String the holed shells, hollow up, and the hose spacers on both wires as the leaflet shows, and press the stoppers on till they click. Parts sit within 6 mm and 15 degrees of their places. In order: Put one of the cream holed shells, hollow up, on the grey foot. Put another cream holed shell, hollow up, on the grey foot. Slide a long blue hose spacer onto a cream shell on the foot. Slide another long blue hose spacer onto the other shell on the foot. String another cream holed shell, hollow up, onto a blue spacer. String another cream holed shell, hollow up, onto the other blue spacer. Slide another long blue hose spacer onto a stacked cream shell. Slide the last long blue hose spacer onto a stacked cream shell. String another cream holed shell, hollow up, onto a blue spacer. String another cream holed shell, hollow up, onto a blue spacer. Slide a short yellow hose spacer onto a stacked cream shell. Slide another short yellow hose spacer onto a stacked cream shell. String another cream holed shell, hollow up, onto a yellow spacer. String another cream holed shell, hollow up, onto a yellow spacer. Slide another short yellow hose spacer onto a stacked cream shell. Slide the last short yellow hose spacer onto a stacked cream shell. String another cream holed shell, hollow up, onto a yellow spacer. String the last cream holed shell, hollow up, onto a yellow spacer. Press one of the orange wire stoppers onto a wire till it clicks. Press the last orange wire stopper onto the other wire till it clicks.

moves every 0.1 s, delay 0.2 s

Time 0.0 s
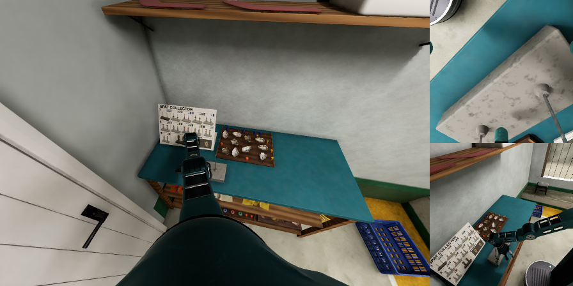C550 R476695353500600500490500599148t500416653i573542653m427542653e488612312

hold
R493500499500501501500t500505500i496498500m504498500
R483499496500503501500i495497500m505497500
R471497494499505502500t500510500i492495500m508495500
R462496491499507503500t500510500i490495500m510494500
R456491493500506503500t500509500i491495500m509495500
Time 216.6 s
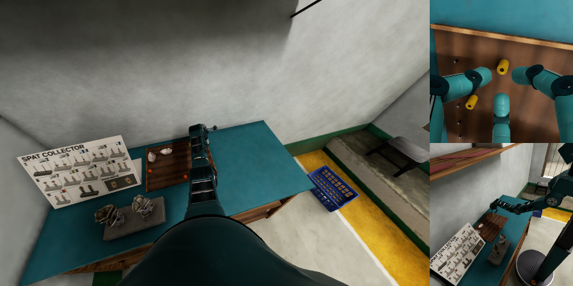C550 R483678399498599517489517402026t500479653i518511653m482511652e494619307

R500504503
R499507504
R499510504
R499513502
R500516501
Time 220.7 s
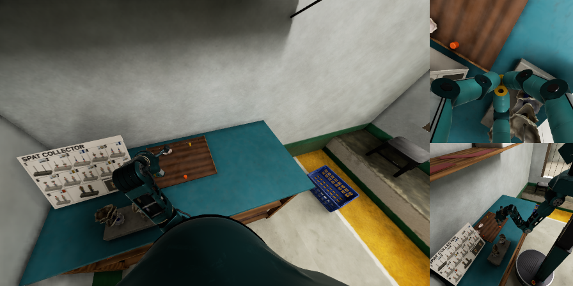C550 R441638323493597523525524406007t500490651i509505652m488507652e476641267

R481494464500490500500t499513493i481492488m520488486
R484497471500492500500t499513493i481492488
R487499478500494500500i481492488
R493499488499496500500i481492488
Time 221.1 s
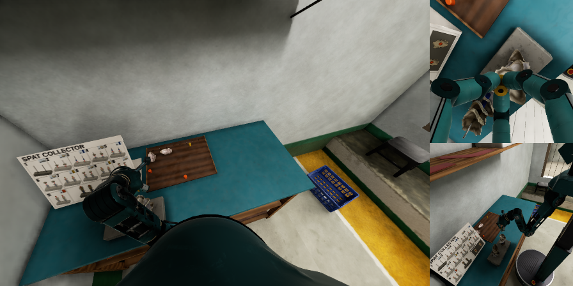C550 R430634302489597522542525413007t500489652i509505652m488507652e471641260

Ri481492488
R500500500i481492488
Ri481492488
R500501500i481493488m520488486
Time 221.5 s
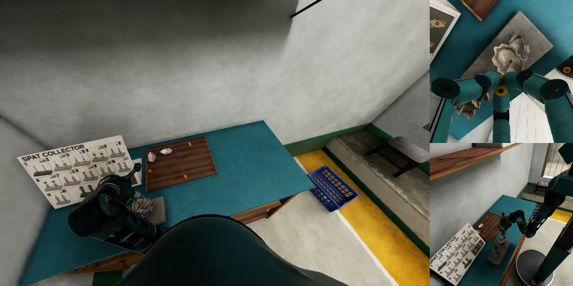C550 R427634296487597521548525416007t500489652i509505652m488507652e470641258

R500507500i481493488m520488486
R500514500t499513493i481493489
R501514500t499513493i481493489
R500509500t499513493i481493489
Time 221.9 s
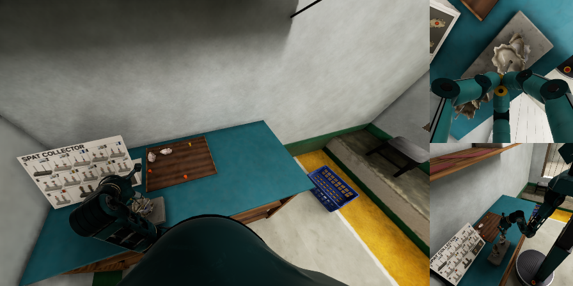C550 R427635296487597521548524416007t500489652i509505652m488507652e471642257

R500506500t499513493i481493489
R500506500t499513493i481493489
Rt499513493i481493489
Rt499513493i481493489m520487487
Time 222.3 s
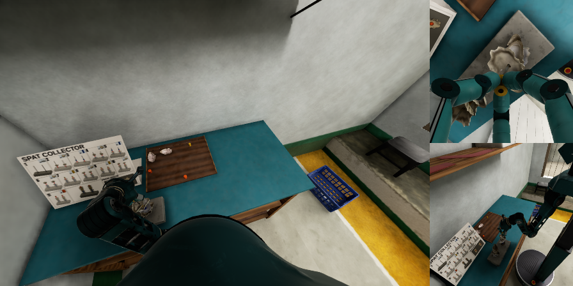C550 R427639296487597521548524416007t500489652i509505652m488507652e475644255

Rt499513493i481493489m520487486
Rt499513493i481494489m520487486
R500502499t499513493i481494489m520487486
R500513499t499513493i481494489m520487486
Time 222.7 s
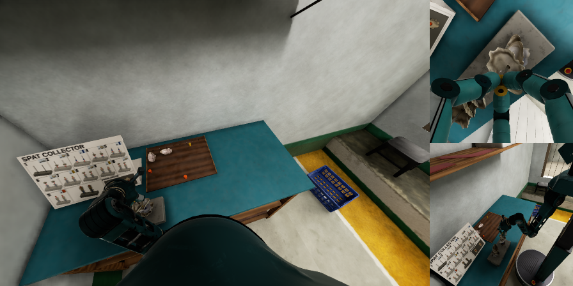C550 R427640296487597521548524416007t500489652i509505652m488507652e476644255

R500523500t499510495i485495492m516490490
R501521499t500504498i495498497m505497497
R501511498t500501499i501500500m499500500
Rt500500499i501501500m499501500
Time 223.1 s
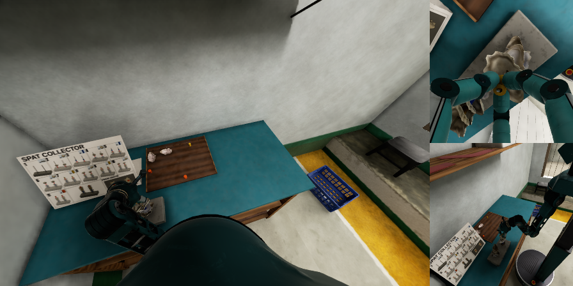C550 R427646296487597521548524416008t500488652i509505652m488507651e480645253

Rt500499499i502501500m498501500
Rt500499499i502501500m498501500
Rt500497499i505503500m496502500
Rt500496500m497502501
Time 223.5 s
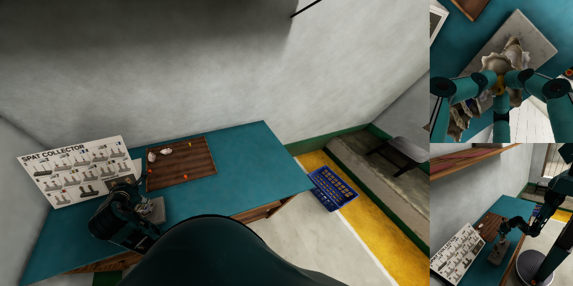C550 R427648296487597521548524416013t500485652i511506652m486508652e482646252

Rt500496500i504502500m499500500
Rm500500501
Ri502501500
Rt500496500i504502500m497502500
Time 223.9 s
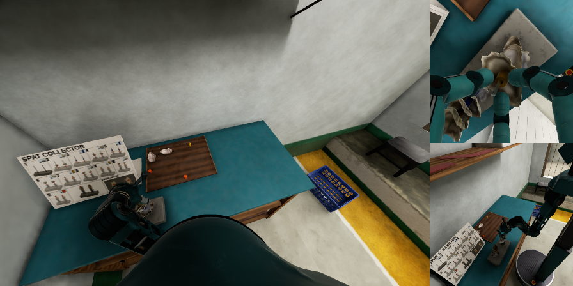C550 R427648296487597521548524416022t500481652i516509652m483510652e482646252

Rt500497501
hold
hold
hold
R500486500
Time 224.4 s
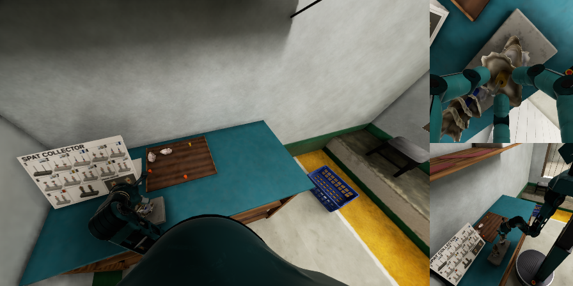C550 R427648296487597521548524416028t500477653i519511652m480511652e482646252

R501472502
R504467512500503500500
R508471525500506500500
R513485539500509501500
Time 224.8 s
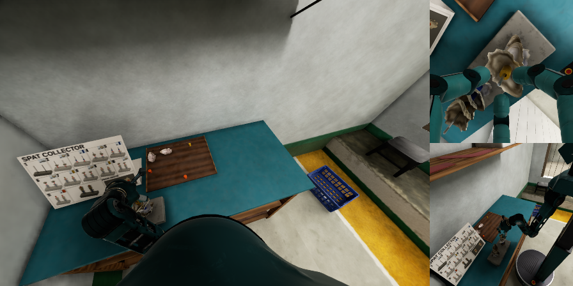C550 R427640297487597521547525415029t500477653i520511652m480512652e477645254

R516501549500511501500
R518510552500511501500
R518513552501511502500t500501499i499499500m502499500
R517515552501510502500t500504499i497498499m503498499
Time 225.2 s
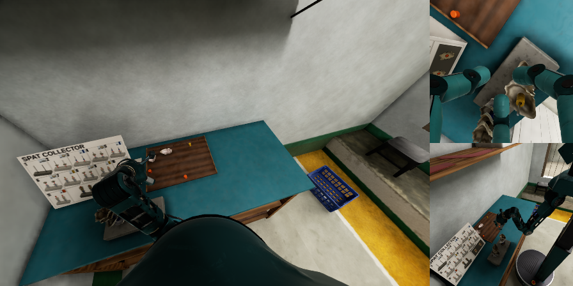C550 R433636314489597522535525410029t500477653i520511652m480512652e473641264

R517517551501509501500t500502500i499500500m501499500
R517518550502508501500t500502499i498499499m502499499
R516518550502507501500t500505498i493496497m507496497
R516518551502507501500t500500501i501500500m500500501
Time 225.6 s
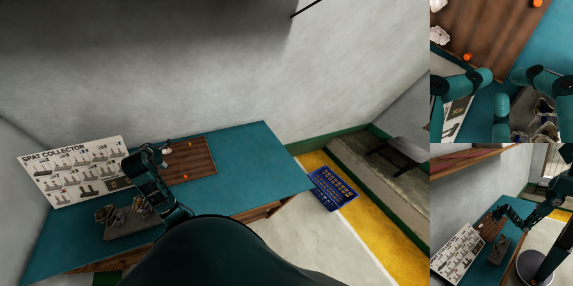C550 R441643337491597524521525406024t500480652i518510652m482510652e478640272

R517519551502506501500t500504499i496498499m504498498
R517520550502505501500t500498501i502501502m498501502
R516519550502505502500t500502499i498499500m503498499
R516519550502505502500t500498501i502501502m498501502
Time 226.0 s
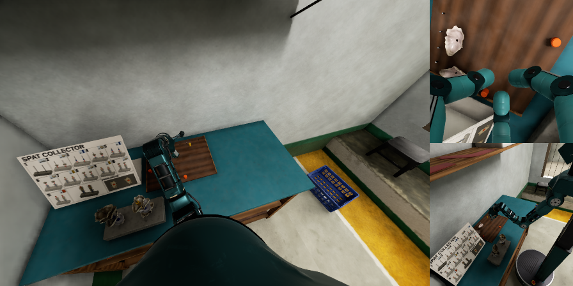C550 R448651359492596526512527404017t500483651i515508650m486508651e481638280

R516519550502504501500
R516519549502503501500t500498501
R515518548502503501500
R514516544502503501500
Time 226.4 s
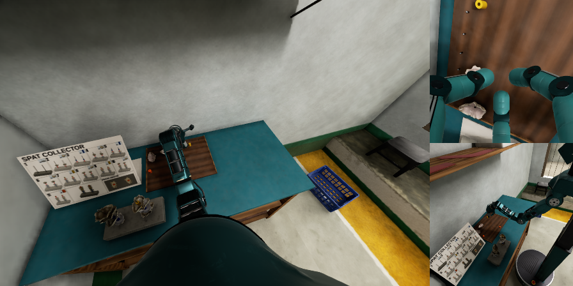C550 R455659381492596527505528404020t500482652i516509652m484509652e484633290

R512514538502502501500
R509511530502501501500
R506508523
R503504513
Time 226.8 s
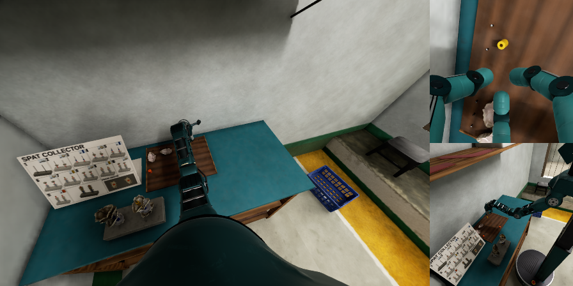C550 R461665398492596529501529404021t500481652i516509653m484509653e485624301

hold
R499500500
hold
hold
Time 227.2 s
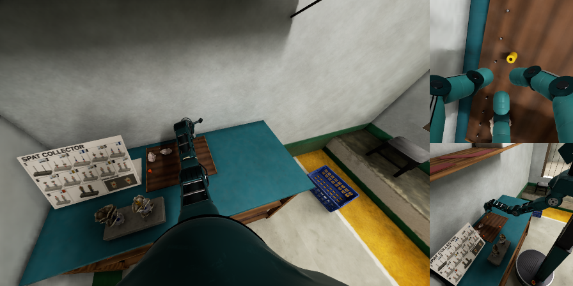C550 R462667403492595529501530404021t500481652i516509653m484509653e486619306

R500505500e500505499
R500513500e500513500
R500520500e500520500
R500521500e500522500
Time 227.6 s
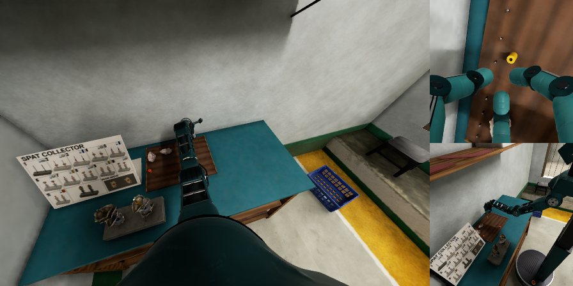C550 R462667403492595530501530405021t500481652i516509653m484509653e486618306

R500517500e500518500
R500509500e500510500
hold
hold
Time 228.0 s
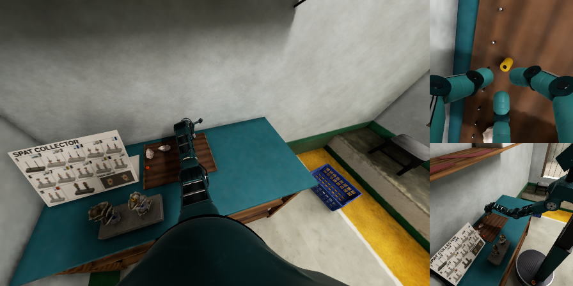C550 R462667403492595530501530405021t500481652i516509653m484509653e486619306

hold
hold
R499508503500501500500
R498515506
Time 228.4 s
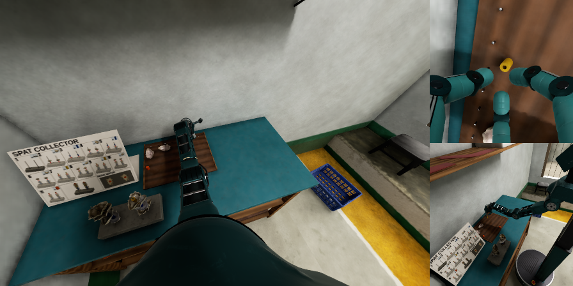C550 R462667403492595530501530405021t500481652i516509653m484509653e486619306

R498517506
R499515504
R500517501
R500517500t500503500i497499500m503498500
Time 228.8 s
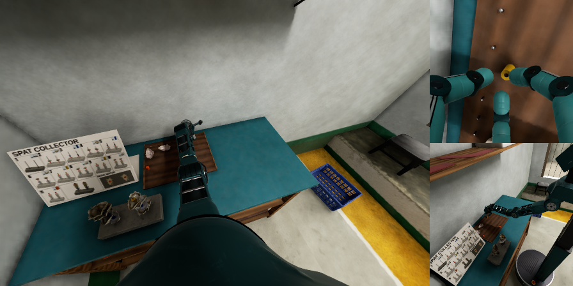C550 R461673405492595530500530405021t500481652i516509653m484509653e485616308

R500513499t500505500i496497500m505497500
R500508500t500505500i495497500
Rt500505500i495497500m505497500
R500500500t500503500i499500500m503499500
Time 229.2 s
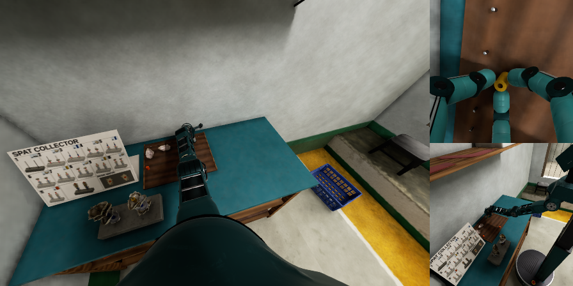C550 R461679405492595530500530405014t500485652i514508653m487508653e484613310

R500497499t500506497i492496495m508495495
R500493499t500511494i484491490m515491490
R500487500t500515491i479488486m520488486
R500482500
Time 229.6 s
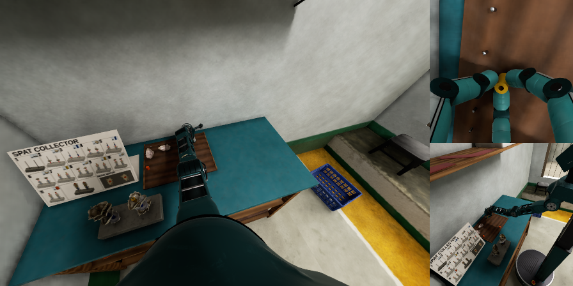C550 R461678405492595530500530405009t500488652i512507653m489506652e484613310

R500477500t500513493
R500476500t500512493i479488486m518490488
R500485500
hold
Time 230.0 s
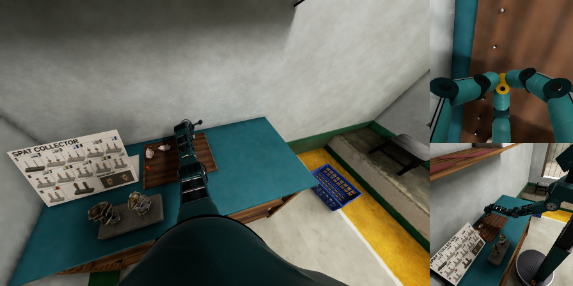C550 R461670405492595530500530405007t500489651i512507652m490506652e485616308

hold
hold
R495492491499499500500
R489485480
R483481470499498499500
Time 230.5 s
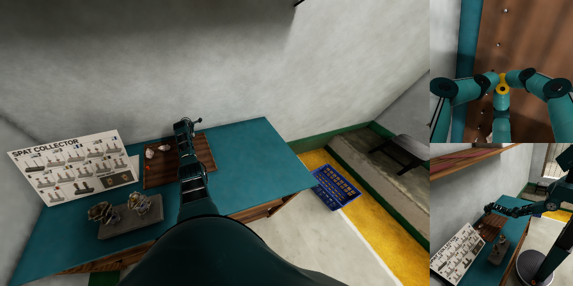C550 R461668405492595530500530405007t500489651i512507652m490506652e485616308

R480478464498496499500m519491488
R477477461497496499500m519491488
R476478460497496499500m519491488
R476479459497495499500m519491488
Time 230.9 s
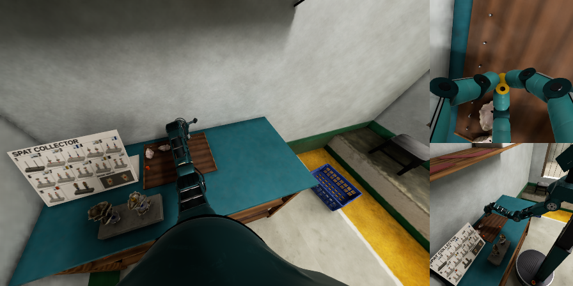C550 R455660394492596528503529404007t500489651i512507652m490506652e483624300

R476480458497494499500m519491488
R475480457497494499500m519491488
R475481457497494499500m519492488
R475482457497494498500m519492488
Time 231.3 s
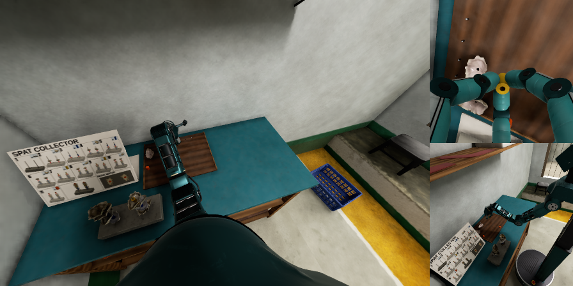C550 R446652378491596525510526404007t500489651i512507652m490506652e479629292

R475482457497493498500i478488485m519492488
R474482457498493498500i478488485m519492488
R474483457498493498500i479488485m519492488
R474484456497492499500i479489486m519492488
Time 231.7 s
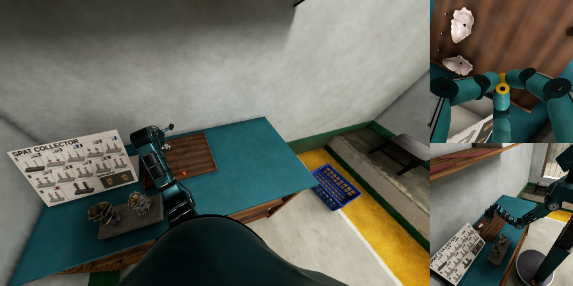C550 R436643360491597521519523404007t500489651i512507652m490506652e473631286

R475484457497491499500m519492488
R475485457498491498500m519492488
R474485456498491498500t501512494m519492488
R473486455498491498500m519493488
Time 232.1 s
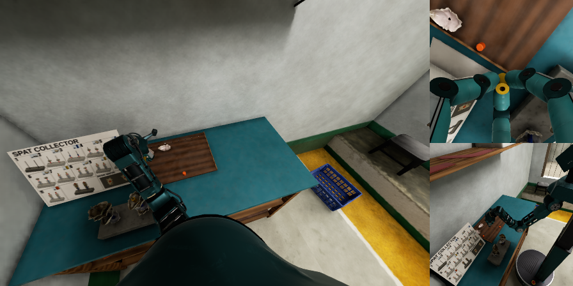C550 R424635338490598517532520407007t500489651i512507652m490506652e466631280

R474487456498490498500m519493488
R474488456498490498500m519493488
R474489456499490498500m519493489
R475491456499490498500m519493489
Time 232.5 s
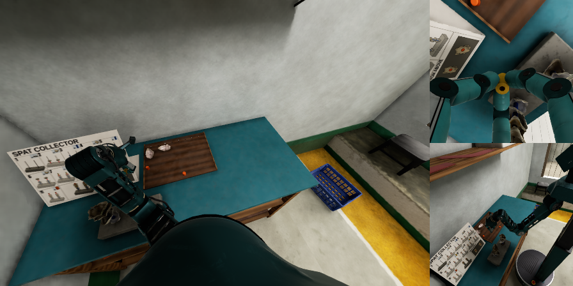C550 R413629319491599514545517412007t500489651i512507652m491505651e458629274

R476492457498490498500m519493489
R478494462499491499500m519493489
R481496467499492499500m519493489
R485498474499494499500t501512494i479488486m519493489
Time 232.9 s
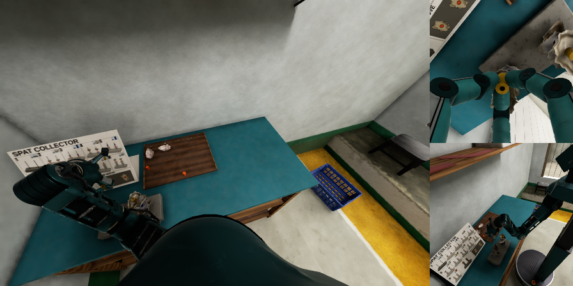C550 R402625300492599512558514420007t500489651i512507652m491505651e450626265

R488499480499495499500t501512494m519493489
R494500489t501512494m519494489
Rm519494489
Rm519494489
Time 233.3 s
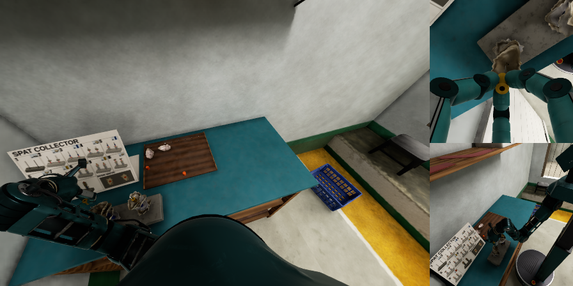C550 R395624288493599510566512426007t500488651i512507652m491505651e446624259

Rt501512493m519494488
Rt501512493m519494488
R500500500t501512494m519494489
R500504499t501512494m519494489
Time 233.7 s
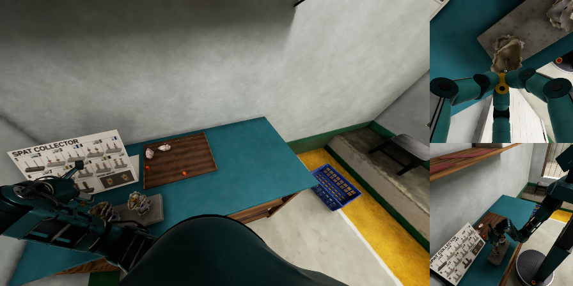C550 R395624287493599510566512426007t500488651i512507652m491505651e445624258

R501511499t501512494m519494489
R501513499t501512493m519494489
R500510500t501512493m519494489
R500508500t501512493i479488485m519494489
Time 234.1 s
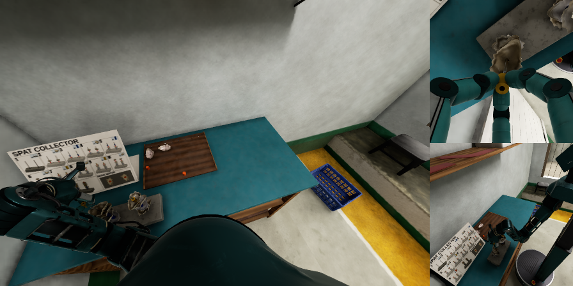C550 R395627287493599510566512426007t500488651i512507652m491505651e447626258

R500506500t501512494m519495489
R500504500t501512494m519495489
Rt501512494m519495489
Rt501512494m519495490
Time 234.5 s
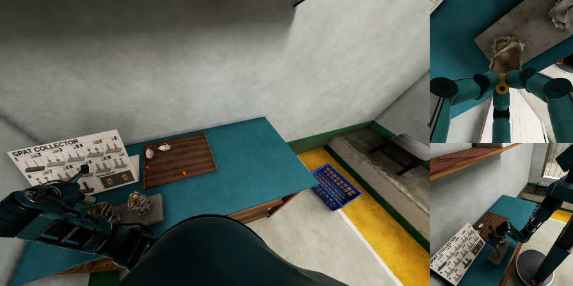C550 R395630287493599510566512426007t500489651i512507652m491505651e449628257

Rt501512494m519495490
Rt501512493m519495489
R500508500t501512494m519495489
R500522500t501512494m519495489
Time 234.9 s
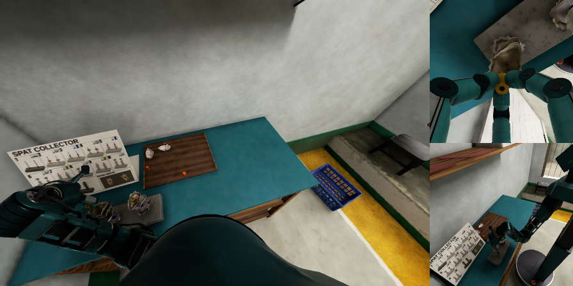C550 R395631287493599510566512426007t500488651i511507652m490506652e449628257

R501525500t501506497i489494493m510497495
R501516500t500500499i499500500m500500501
R500506500t500499500i501500500m499500500
Rt500499500i501500500m499501500
